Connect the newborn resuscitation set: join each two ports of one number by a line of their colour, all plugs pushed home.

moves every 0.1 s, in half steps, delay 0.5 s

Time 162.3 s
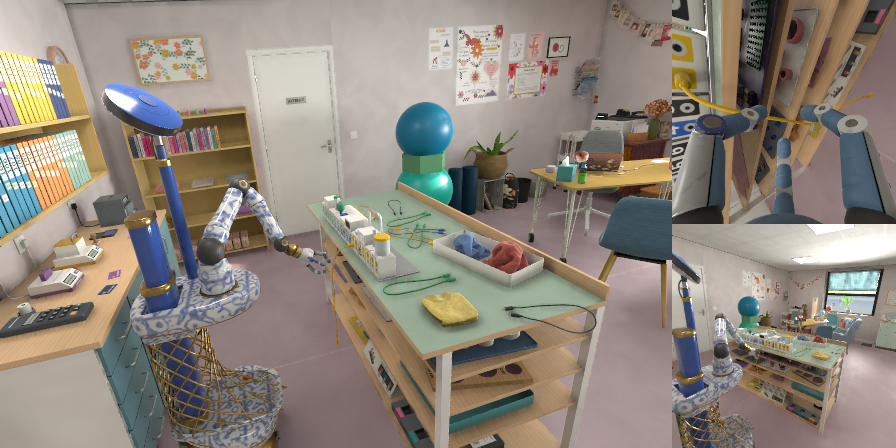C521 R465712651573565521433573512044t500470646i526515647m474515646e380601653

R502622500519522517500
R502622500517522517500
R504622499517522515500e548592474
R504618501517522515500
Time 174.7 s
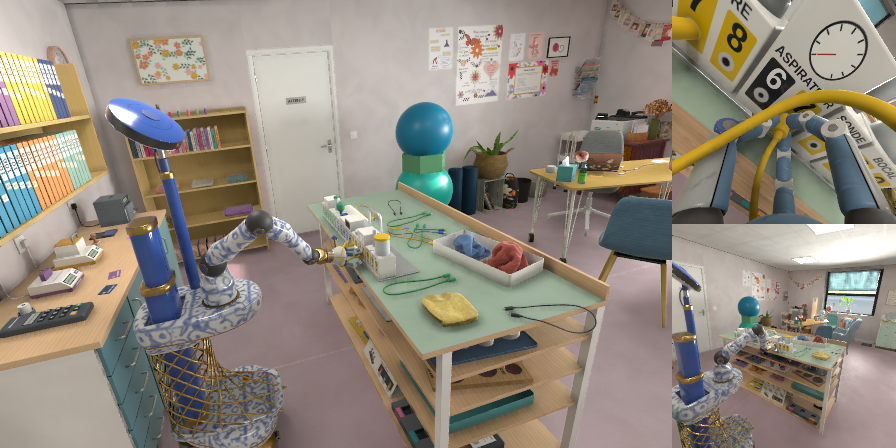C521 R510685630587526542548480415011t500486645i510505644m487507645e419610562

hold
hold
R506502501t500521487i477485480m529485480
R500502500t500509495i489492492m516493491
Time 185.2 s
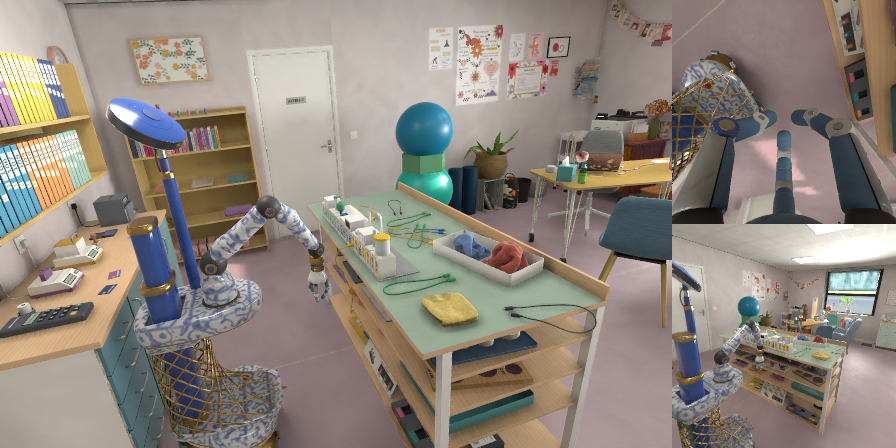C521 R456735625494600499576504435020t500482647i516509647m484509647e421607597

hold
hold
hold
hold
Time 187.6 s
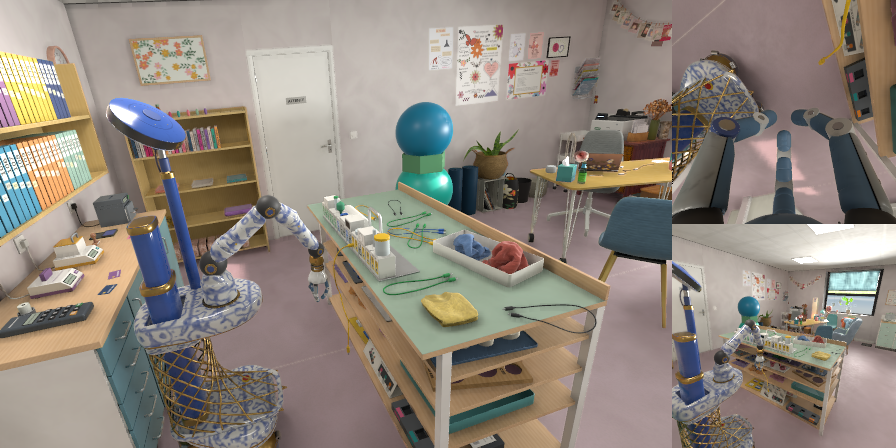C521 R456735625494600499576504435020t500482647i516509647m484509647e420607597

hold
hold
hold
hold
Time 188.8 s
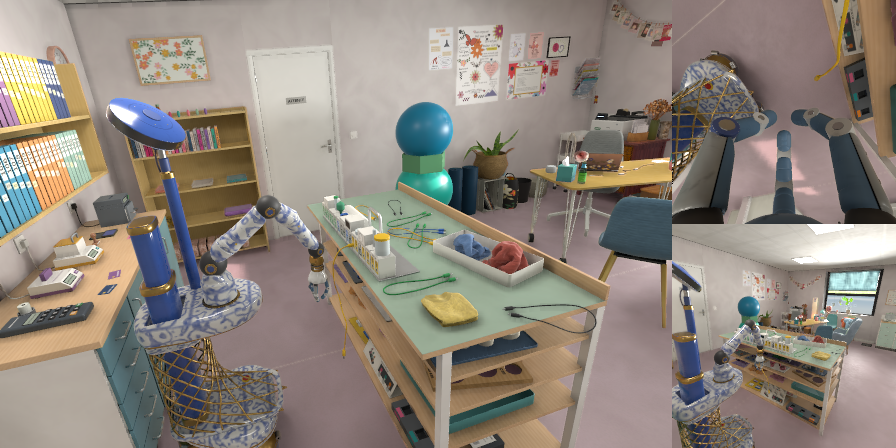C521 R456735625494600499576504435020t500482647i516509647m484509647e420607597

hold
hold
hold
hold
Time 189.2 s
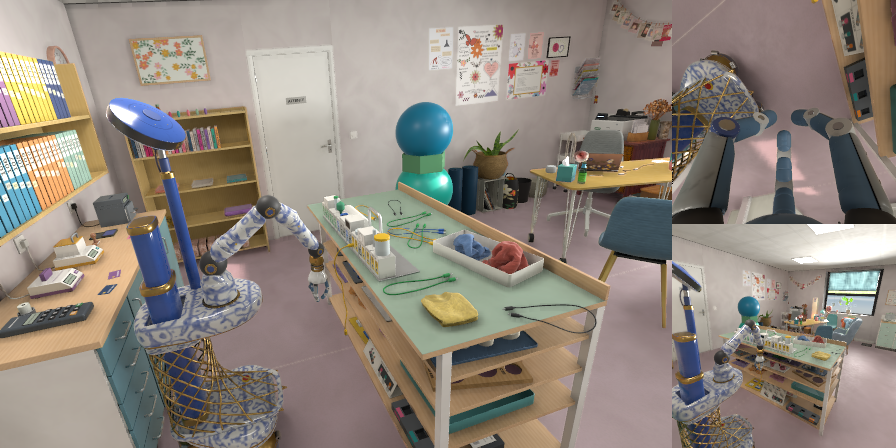C521 R456735625494600499576504435020t500482647i516509647m484509647e420607597

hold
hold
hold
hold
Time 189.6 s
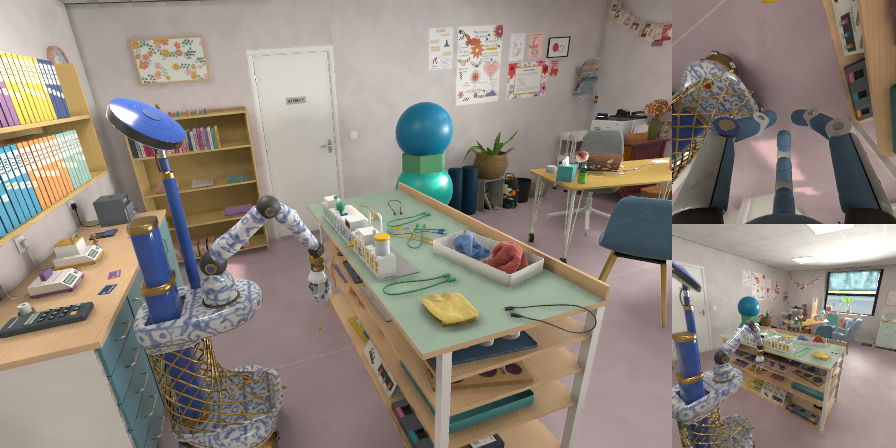C521 R456735625494600499576504435020t500482647i516509647m484509647e420607597

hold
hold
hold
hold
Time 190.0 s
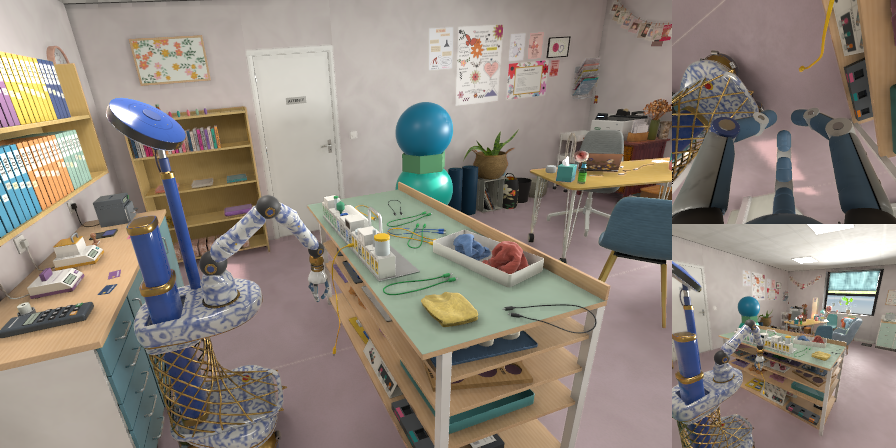C521 R456735625494600499576504435020t500482647i516509647m484509647e420607597

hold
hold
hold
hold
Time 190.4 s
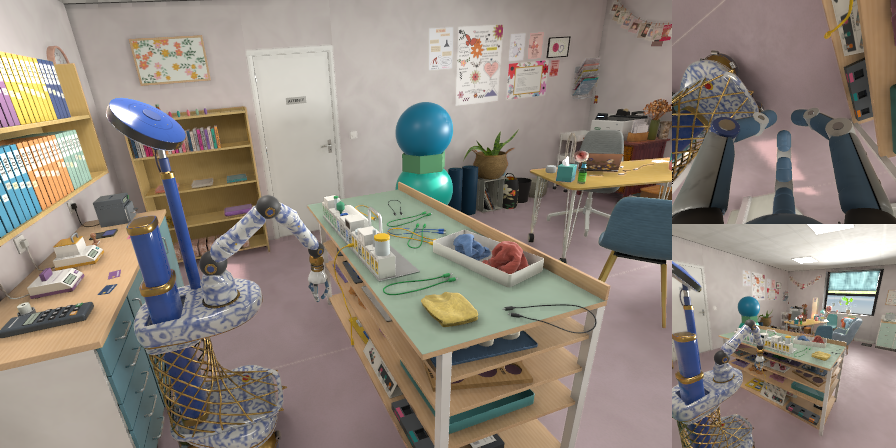C521 R456735625494600499576504435020t500482647i516509647m484509647e420607597

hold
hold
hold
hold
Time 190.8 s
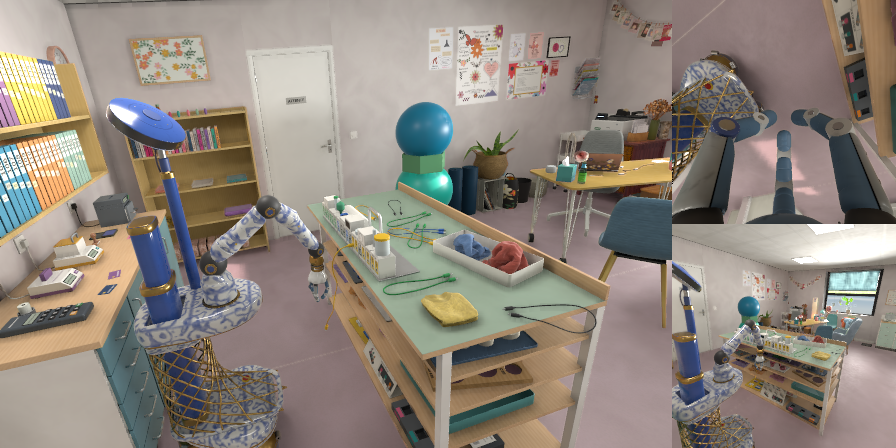C521 R456735625494600499576504435020t500482647i516509647m484509647e420607597

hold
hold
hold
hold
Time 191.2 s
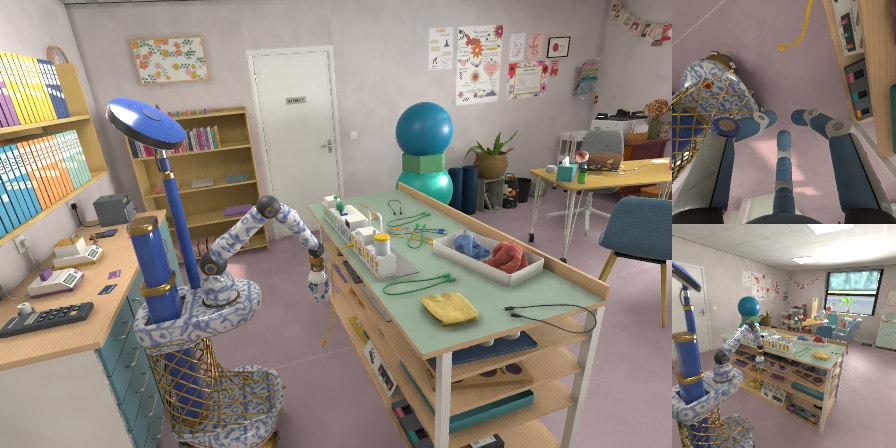C521 R456735625494600499576504435020t500482647i516509647m484509647e420607597

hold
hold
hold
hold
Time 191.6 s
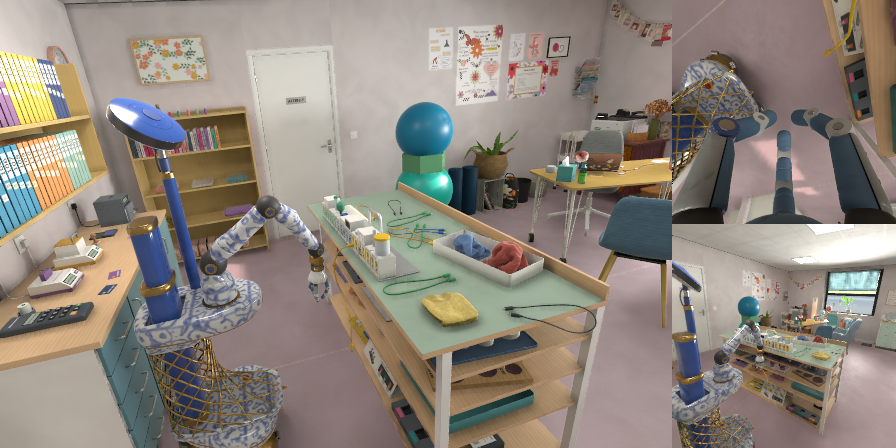C521 R456735625494600499576504435020t500482647i516509647m484509647e420607597

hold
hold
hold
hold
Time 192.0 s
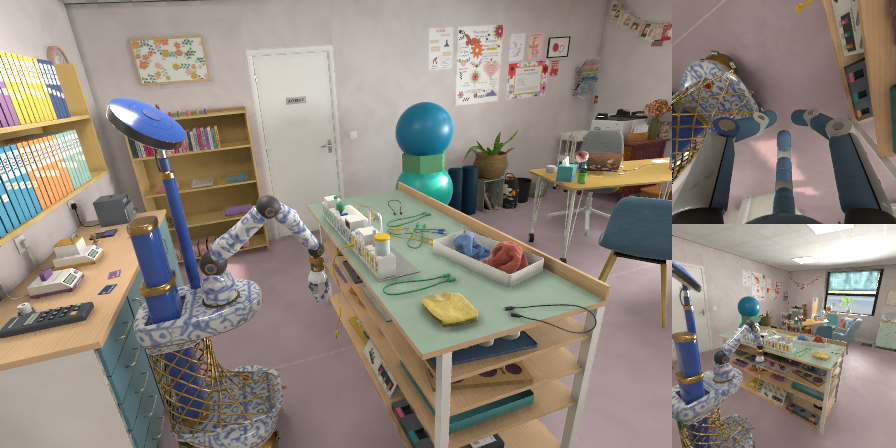C521 R456735625494600499576504435020t500482647i516509647m484509647e420607597

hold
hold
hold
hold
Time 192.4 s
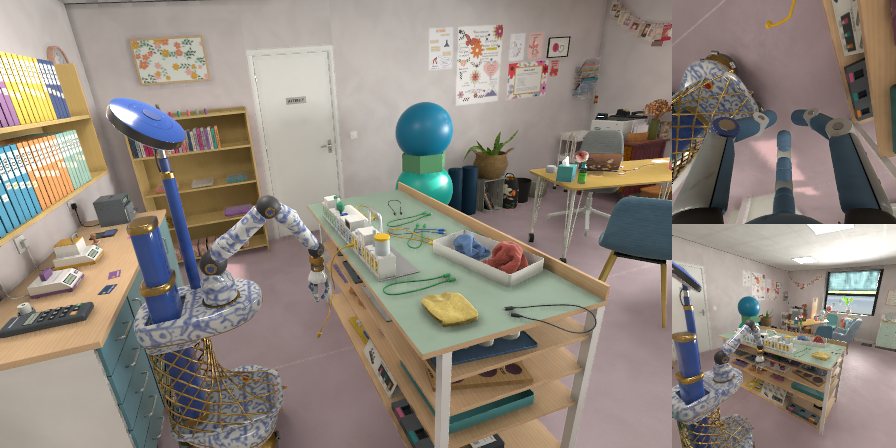C521 R456735625494600499576504435020t500482647i516509647m484509647e420607597

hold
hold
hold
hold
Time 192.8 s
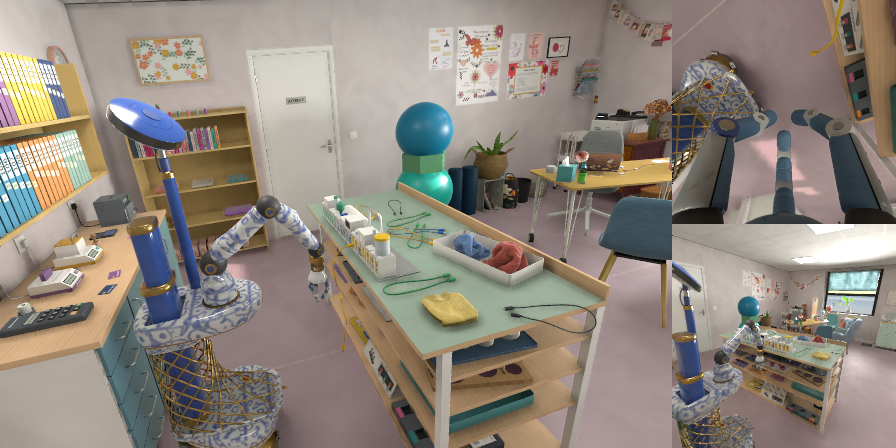C521 R456735625494600499576504435020t500482647i516509647m484509647e420607597

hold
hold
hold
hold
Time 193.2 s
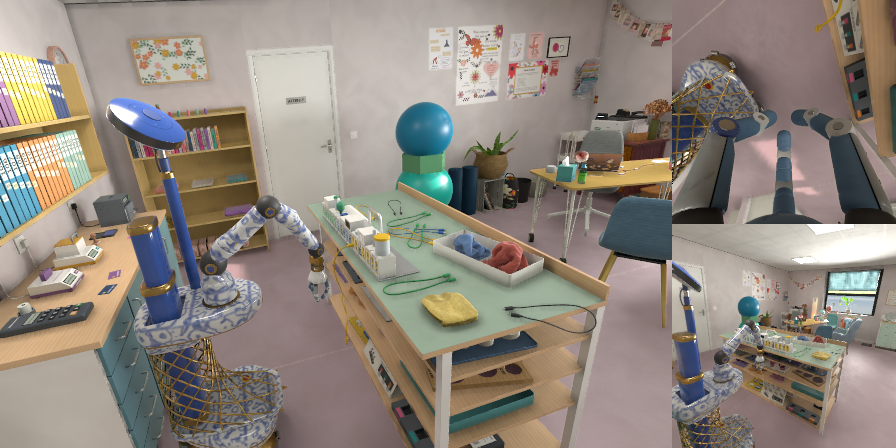C521 R456735625494600499576504435020t500482647i516509647m484509647e420607597

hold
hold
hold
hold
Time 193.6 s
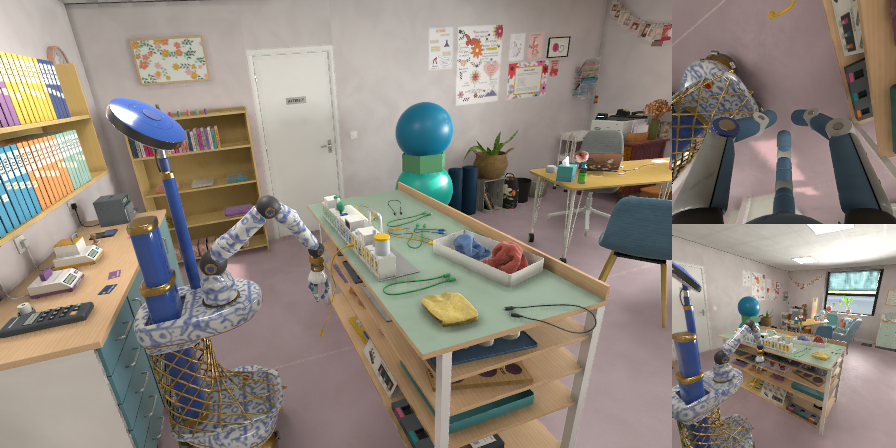C521 R456735625494600499576504435020t500482647i516509647m484509647e420607597

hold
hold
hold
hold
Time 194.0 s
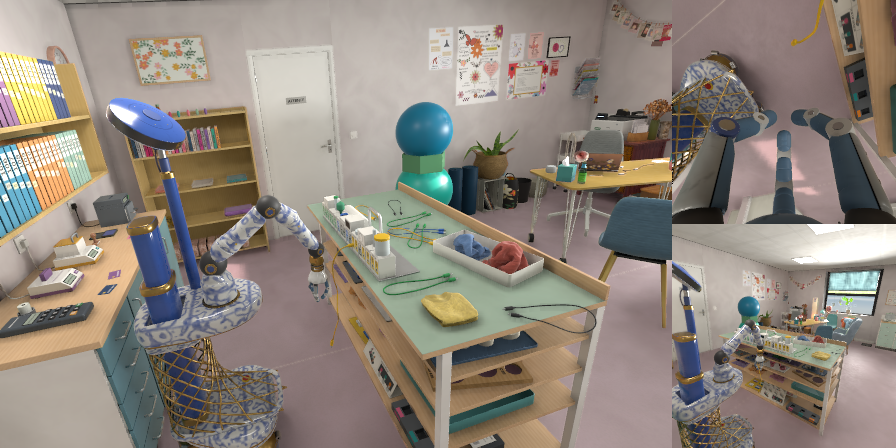C521 R456735625494600499576504435020t500482647i516509647m484509647e420607597

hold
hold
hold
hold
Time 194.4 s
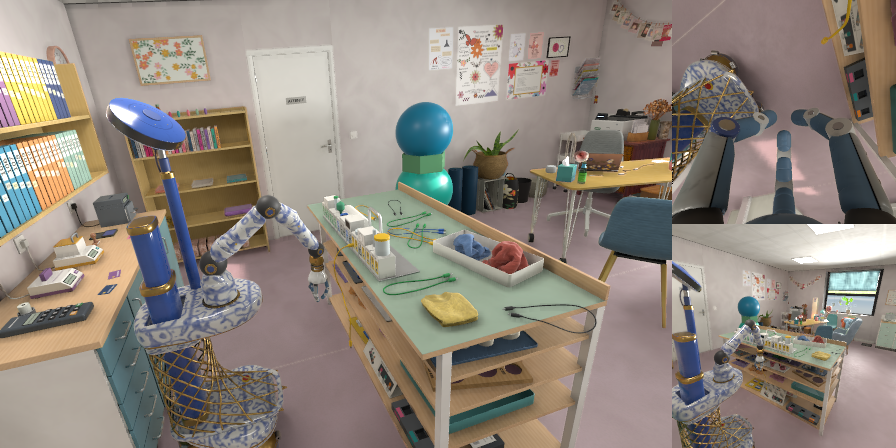C521 R456735625494600499576504435020t500482647i516509647m484509647e420607597

R503482495502496500500t500497500i502501500m498501500
R507466483504492497500t500492500i507504500m493504500
R516476449509476490500t500489500i510506500m490506500
R524502425514460484500
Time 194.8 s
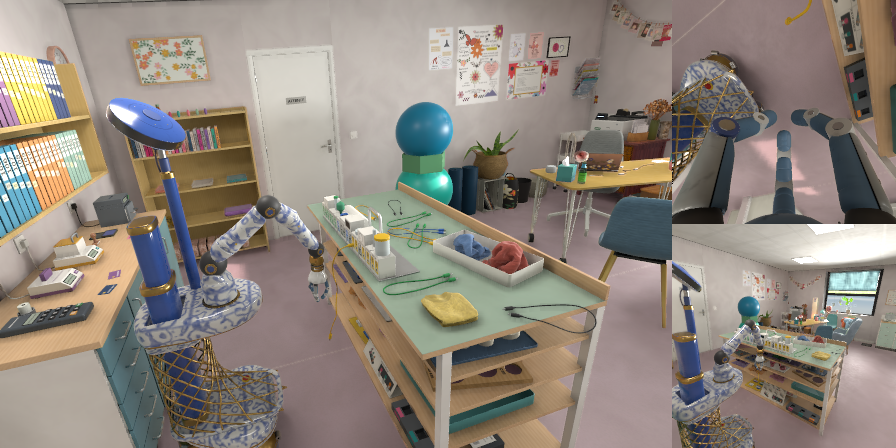C521 R456735625494600499576504435020t500482647i516509647m484509647e420607597

R519542458515452479500
R507578515513448478500
R498596549510448474500
R493600556510450472500
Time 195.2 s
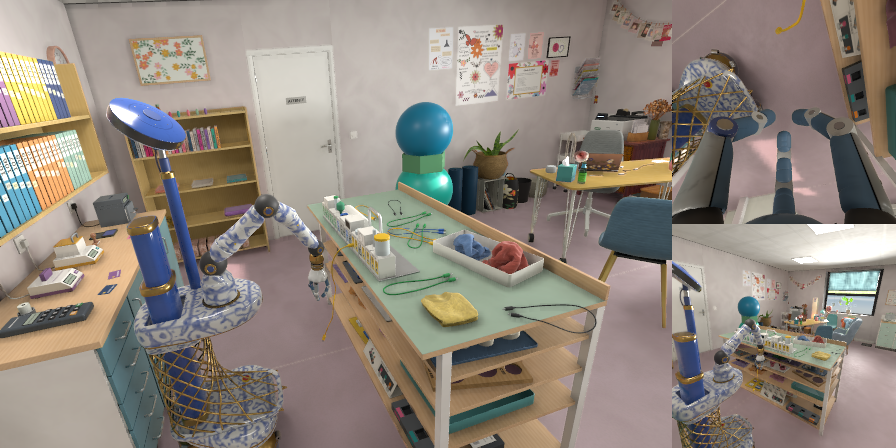C521 R457731624495600500578504437026t500478647i518510647m482510647e419605595

R492604552510450472500
R496608547507450470500
R499608543503452467500
R498608539500454465500
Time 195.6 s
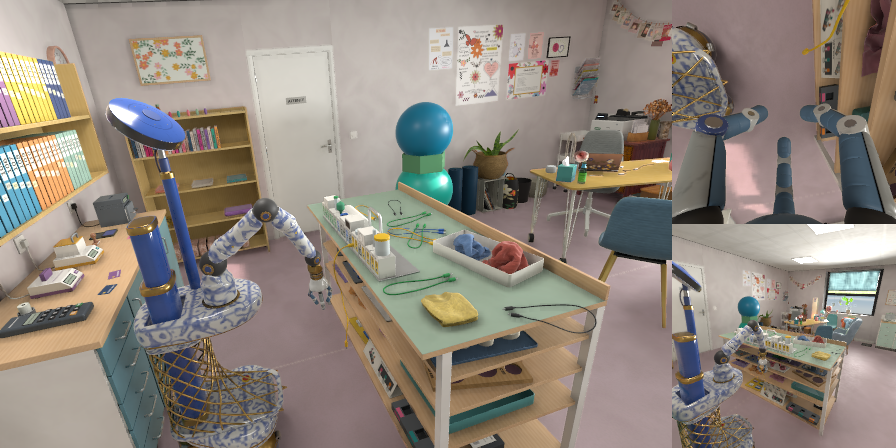C521 R461736615506599510593498462043t500470647i526515647m475515647e422608586

R500610536498456464500e488636626
R502610534498456462500
R500608535498458462500
R499600533498462464500
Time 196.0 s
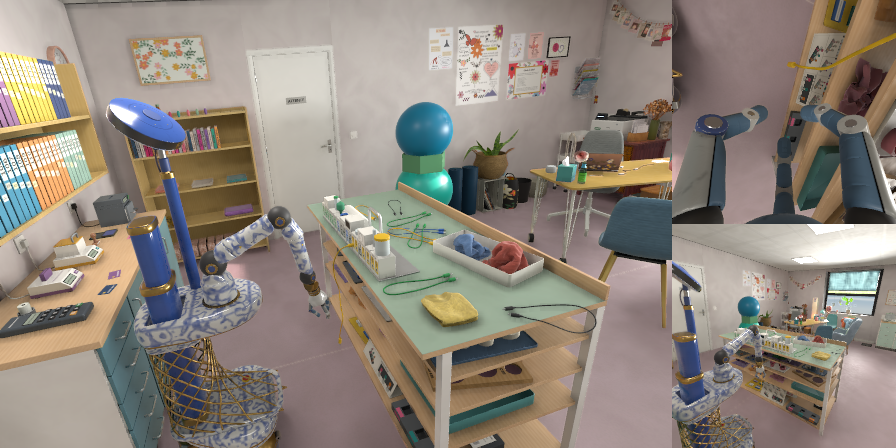C521 R461762628521595524597478502044t500470647i526515647m474515647e430624605

R498578527497470472500
R499554518497480480500e473576523
R500528510498490490500e482540515
hold
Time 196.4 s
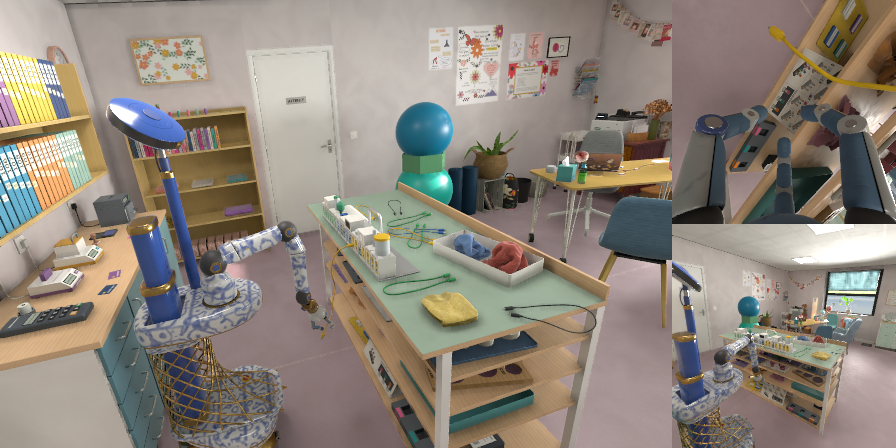C521 R461786636535588533583454533044t500470647i526515647m474515647e429651629

hold
hold
hold
hold
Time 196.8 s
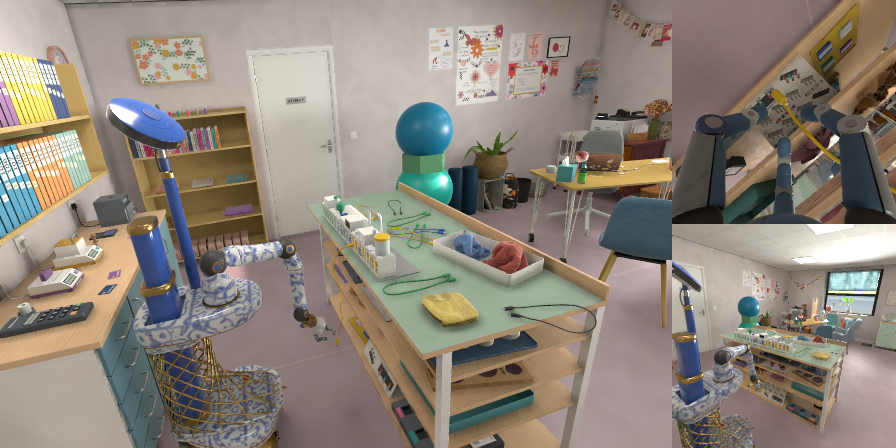C521 R461802641544581540564441549044t500470647i526515647m474515647e423675637

hold
hold
hold
hold
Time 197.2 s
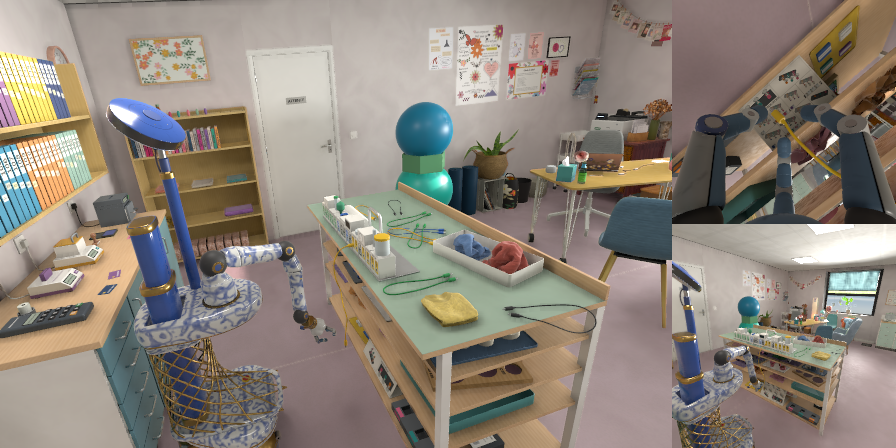C521 R461804641545580541561440552044t500470647i526515647m474515647e423676638

hold
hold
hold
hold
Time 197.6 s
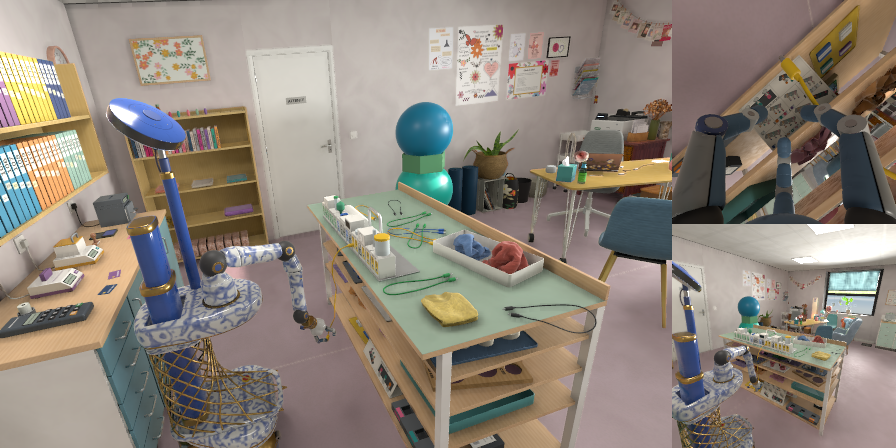C521 R461804641545580541561440551044t500470647i526515647m474515647e422676638

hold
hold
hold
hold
